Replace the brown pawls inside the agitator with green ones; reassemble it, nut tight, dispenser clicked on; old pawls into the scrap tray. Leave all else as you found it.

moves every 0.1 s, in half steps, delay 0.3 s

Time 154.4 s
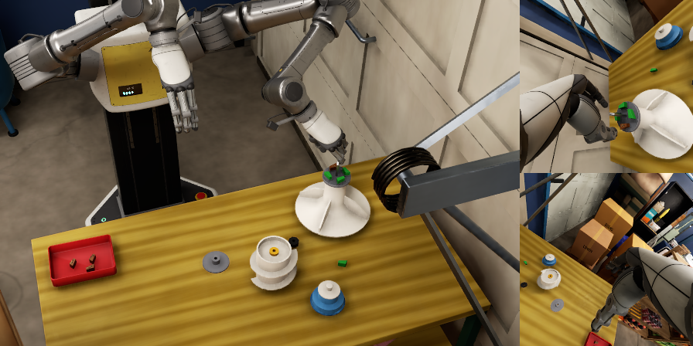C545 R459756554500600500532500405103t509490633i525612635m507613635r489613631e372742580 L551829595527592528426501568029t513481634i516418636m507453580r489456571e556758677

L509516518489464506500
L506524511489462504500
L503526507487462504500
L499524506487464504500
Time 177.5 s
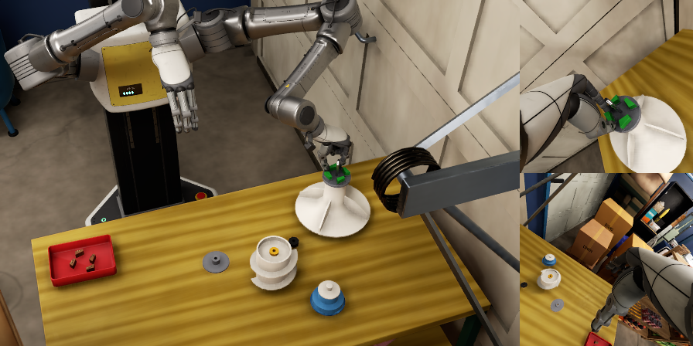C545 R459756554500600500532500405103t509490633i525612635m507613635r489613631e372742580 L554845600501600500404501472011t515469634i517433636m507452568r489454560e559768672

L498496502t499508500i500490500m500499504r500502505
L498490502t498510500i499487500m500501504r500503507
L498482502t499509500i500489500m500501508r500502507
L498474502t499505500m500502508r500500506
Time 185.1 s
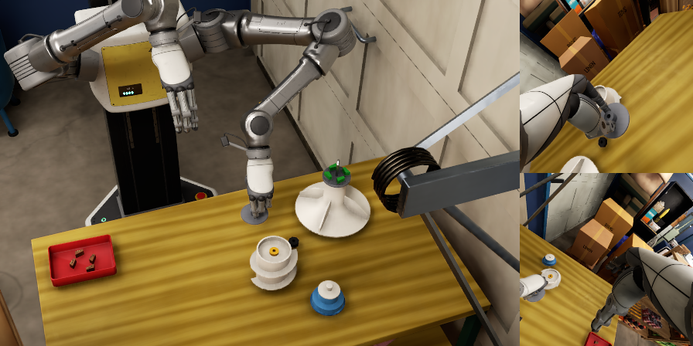C545 R459756554500600500532500405103t509490633i525612635m507613635r489613631e372742580 L504847565500600500489500599008t515469634i517437636m507451568r488453560e554769658

L584446549502498500500t501486496
L586450550t501487496
L588452552t501487497
L590454552500498498500t501487497
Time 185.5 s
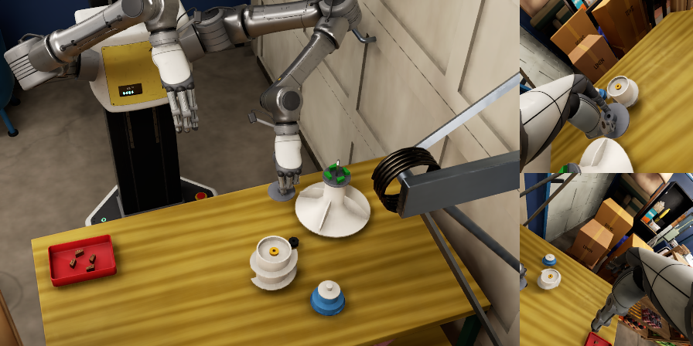C545 R459756554500600500532500405103t509490633i525612635m507613635r489613631e372742580 L522836575500600500488500599008t515469634i517437636m507451568r488453560e558764678

L590458552t501487497
L588468552502498500500t501487496
L582476549502498500500t501487496
L566490539t501487496
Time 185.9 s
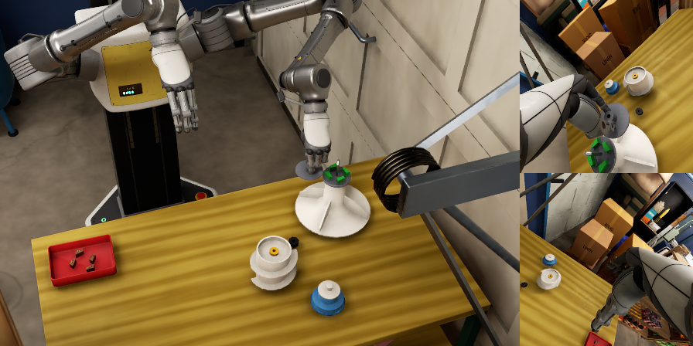C545 R459756554500600500532500405103t509490633i525612635m507613635r489613631e372742579 L541827585500600500487500599008t515469634i517437636m507451568r488453560e560764697

L548504528t501487497
L526512515t501487497
L507514505500498498500t501487497
L498512502t501487496
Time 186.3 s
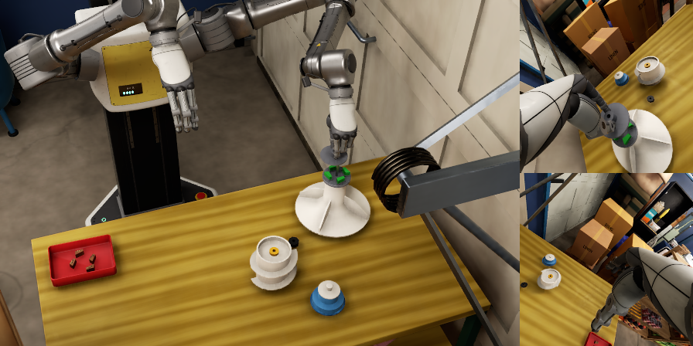C545 R459755554500600500532500405103t509490633i525612635m507613635r489613631e372742579 L555825593500600500486500599008t515469634i517437636m507451568r488453560e560766707

L496506501t501487496
Lt501487496
L498498502t501487497
Lt500487497
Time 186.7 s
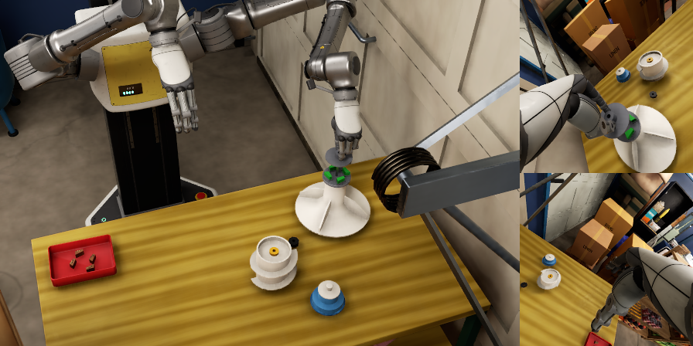C545 R459756553500600500532500405103t509490633i525612635m507613635r489613631e372742579 L557828594500600501485499599008t515469634i517437636m507451568r488453560e560766707

Lt500487497
Lt500487496
Lt500487496
L496496501t500487496
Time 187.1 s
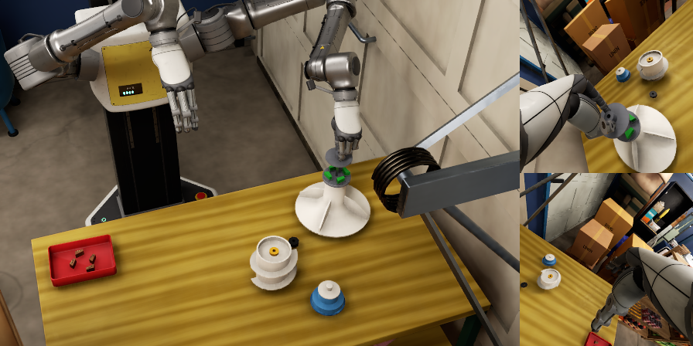C545 R459756554500600500532500405103t509490633i525612635m507613635r489613631e372742579 L557828594500600501485499599008t515469634i517437636m507451568r488453560e560766707

L494496501t500487497
Lt500487497
Lt500487497
Lt500487496
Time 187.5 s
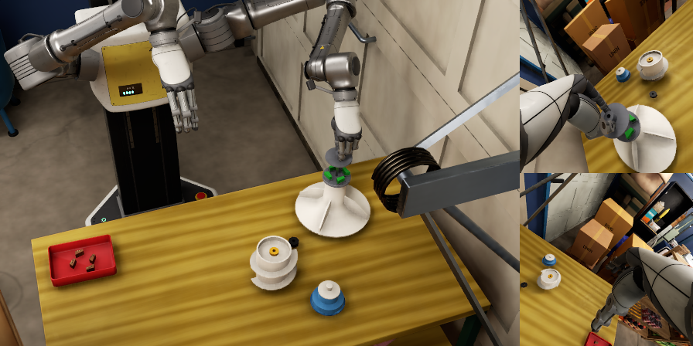C545 R459756554500600500532500405103t509490633i525612635m507613635r489613631e372742579 L556828594500600501485499599008t515469634i517437636m507451568r488453560e560766707

Lt500487496
L500502502498500500500t500487496
L500508500496498499500t500487497
L500514500496496499500t500487497
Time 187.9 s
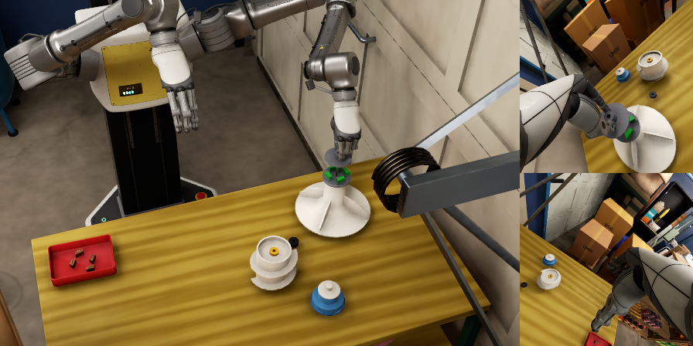C545 R459756554500600500532500405103t509490633i525612635m507613635r489613631e372742579 L556828594500600501485499599008t515469634i517437636m507451568r488453560e560766707

L500520500t500487497e500498492
L498528502t500487497
L498532502t500487496
L498532502t500487496
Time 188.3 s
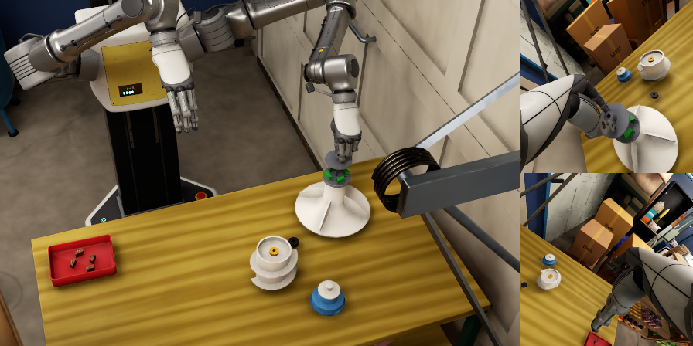C545 R459756554500600500532500405103t509490633i525612635m507613635r489613631e372742579 L557830594501600499484501599008t515469634i517437636m507451568r488453560e560767708

L498530502t500487496
L496522501t500487497
L498516502t500487497
L498508502498500500500t500487497
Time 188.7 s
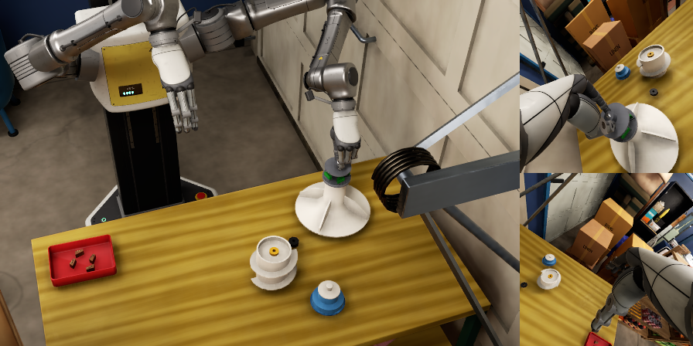C545 R459756554500600500532500405103t509490633i525612635m507613635r489613631e372743580 L557838593501600499484502599008t515469634i517437636m507451568r488453560e561768706

Lt500487497
Lt500487496
Lt500487496
Lt500487496
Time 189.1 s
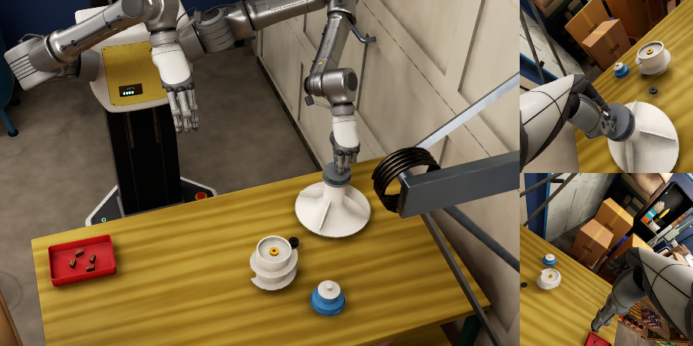C545 R459756554500600500532500405103t509490633i525612635m507613635r489613631e372743580 L557840593501600498483502599008t515469634i517437636m507451568r488453560e561768706

Lt500493499i501507498
Lt500500501i500501500
Lt500501500i500499500
hold
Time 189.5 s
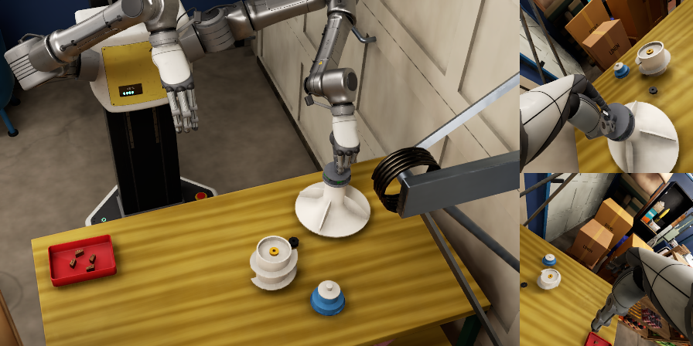C545 R459756554500600500532500405103t509490633i525612635m507613635r489613631e372743580 L557840593501600498483502599008t515469634i517437636m507451568r488453560e561768706

Lt500501499i500499499
hold
Lt499505500i499495500m500500501
Lt499507500i499489500m500499504r500502505
L498492502t498509500i499487500m500500505r501503507
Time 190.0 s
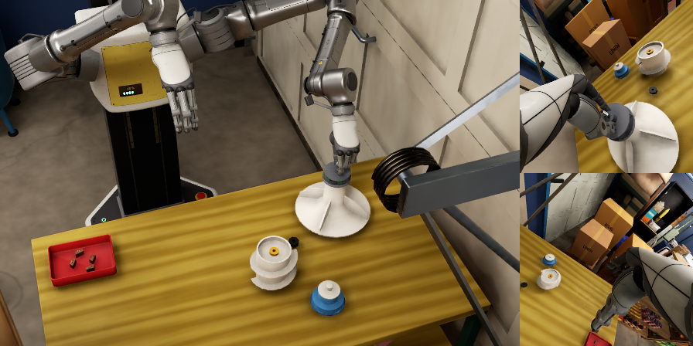C545 R459756554500600500532500405103t509490633i525612635m507613635r489613631e372743580 L557840593501600498483502599012t515471634i517435635m507451568r488453560e561768706

L498484502t498510500i500488500m500501505r501503507
L498474502t498510500i500489500m500503506r500501506
L496466501t498511500i500489500m499501506
L496458501t498511500i500489500m499500505r500500503
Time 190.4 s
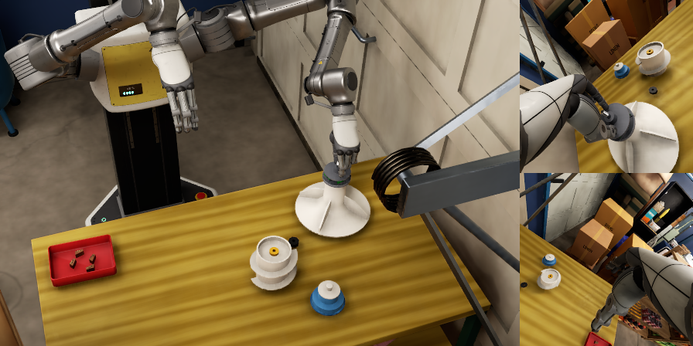C545 R459756554500600500532500405103t509490633i525612635m507613635r489613631e372743580 L557839593501600498484502599028t513481634i516421636m507452573r489456567e561768706

L496452501t498511500i500489500
L486458487t498511500i500490500
L465476459502502500500t498511500i500490500
L446498434t498510500i500490500e500480418
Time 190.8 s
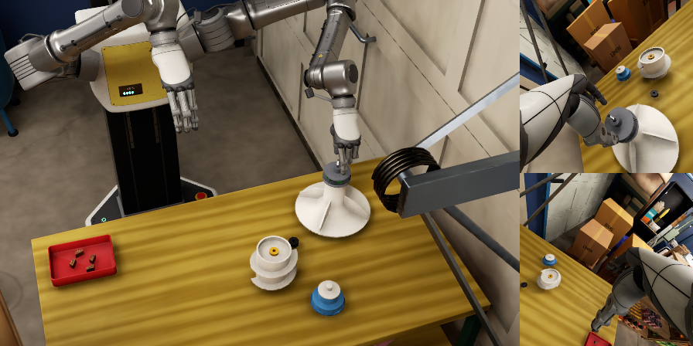C545 R459756554500600500532500405103t509490633i525612635m507613635r489613631e372743580 L557833594501600498483502599046t511493634i516409636m506453579r489456571e560767707

L434512420502502500500t499508499i501490499
L431518417500504500500i500492499
L430522419
L430524419498504500500
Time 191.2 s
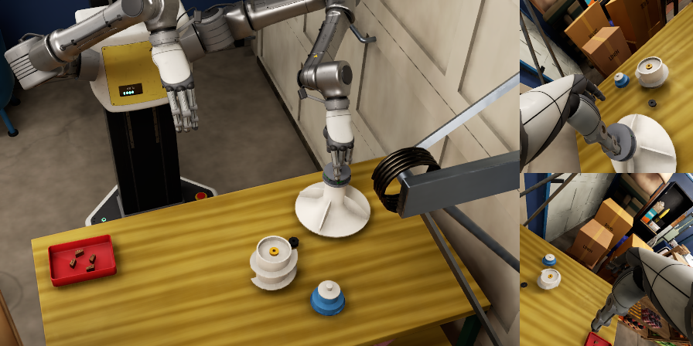C545 R459756554500600500532500405103t509490633i525612635m507613635r489613631e372743580 L549830584500600499484501599067t509507634i516394636m506453580r489456571e560765699

L431526417
L431530417500504500500e476508393
L432534419e470510394
L434536422e467518398
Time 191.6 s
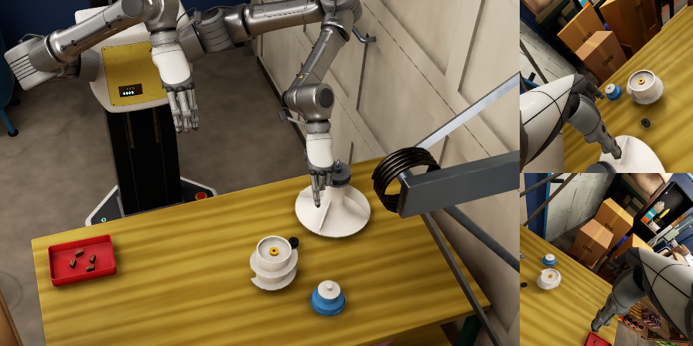C545 R459756554500600500532500405103t509490633i525612635m507613635r489613631e372743580 L534835565500600500487500599072t509510633i516390635m506453580r489456571e557764673

L435542424498502500500e464528401
L441542429498504500500
L447544439
L460540453498502500500
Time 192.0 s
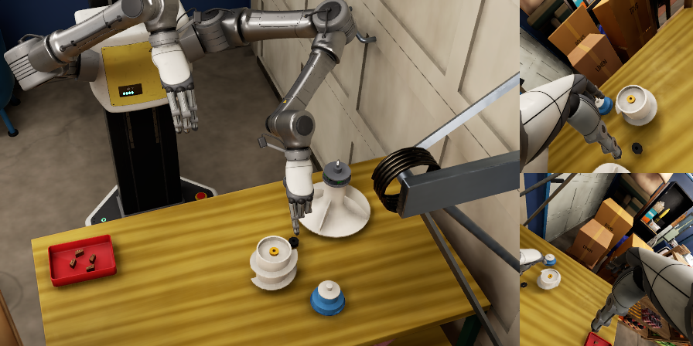C545 R459756554500600500532500405103t509490633i525612635m507613635r489613631e372742580 L520843548500600501489499599072t509510633i516390635m506453580r489456571e551767653

L473536470498502500500
L485524485498502500500
L493510495
hold
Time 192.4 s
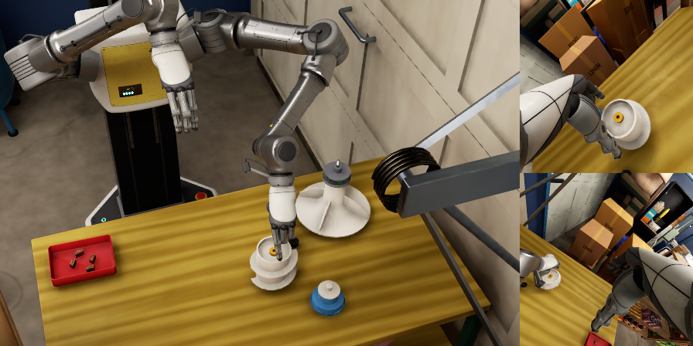C545 R459756553500600500532500405103t509490633i525612635m507613635r489613631e372742580 L512852538500600501491499600072t509510633i516390635m506453580r489456571e545773641

hold
hold
hold
hold
L500498502
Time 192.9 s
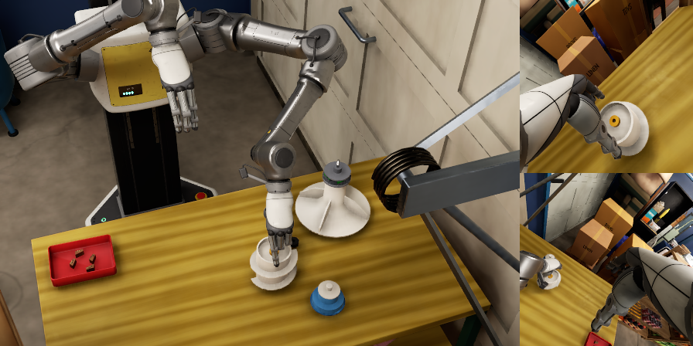C545 R459756554500600500532500405103t509490633i525612635m507613635r489613631e372742580 L511854537500600500491500600072t509510633i516390635m506453580r489456571e545774640

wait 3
L497506506
L495514507
L497524506
L497528504
L498526502
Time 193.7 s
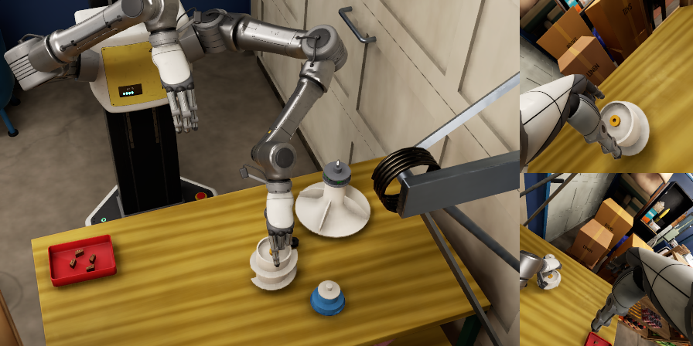C545 R459756554500600500532500405103t509490633i525612635m507613635r489613631e372742580 L511854537500600500491500600072t509510633i516390635m506453580r489456571e545774640

L498520502
L498510502e494502491
Le494500491
hold
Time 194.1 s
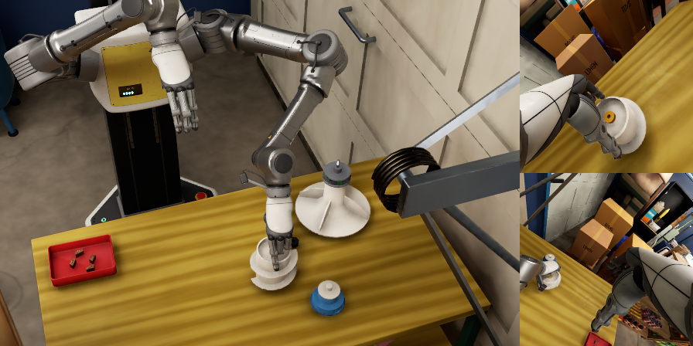C545 R459756554500600500532500405103t509490633i525612635m507613635r489613631e372742580 L511860537500600500491500600072t509510633i516390635m506453580r489456571e546779639

hold
L498498502t500497500i500501500
Lt501493501i500504501
Li500499500
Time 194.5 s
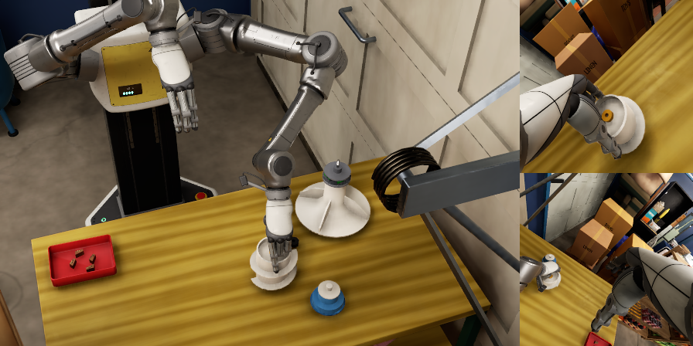C545 R459756554500600500532500405103t509490633i525612635m507613635r489613631e372742580 L511861538500600500491500600072t509510633i516390635m506453580r489456571e546778639

hold
Lt500494501i500502500m500500499r500500499
Lt500487502i500511503m500500497r500500497
Lt500482502i500516503
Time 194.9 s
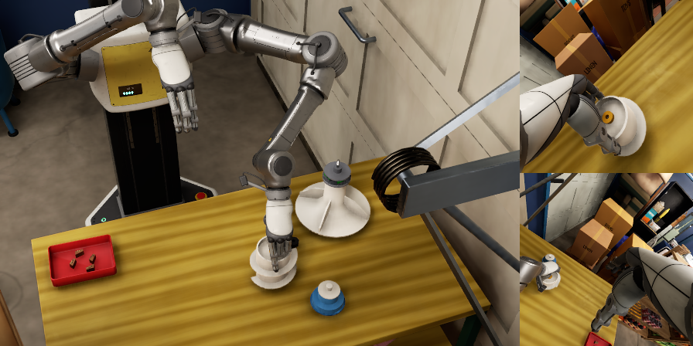C545 R459756554500600500532500405103t509490633i525612635m507613635r489613631e372742580 L511861538500600500491500600065t510505634i516393636m506453580r489456571e546779639

Lt500482502m500500497r500500497
Lt500483501m500500497r500500497
Lt500483501i501514502m500500497r500500497
Lt500483501m501500497r500500497
